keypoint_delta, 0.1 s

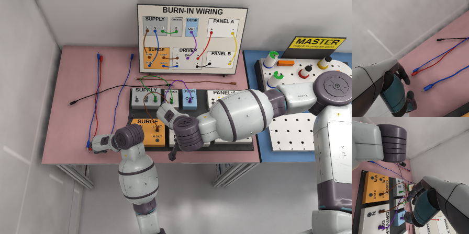R 68 955 433, 33 87 37, -74 -1 67, 33, tips 21 31 153, 34 84 155, 9 85 155. L -220 1156 358, 0 100 -2, 100 1 1, 10, tips 24 -37 134, 26 -80 135, 9 -55 93. Base. Camera 1201, 7 91 41, 100 -7 0

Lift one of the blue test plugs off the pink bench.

R499500499505499498498499504t500499500i500500500m500500500 L500523499496500502505500502t500500500i500500500m500500499 B500500500
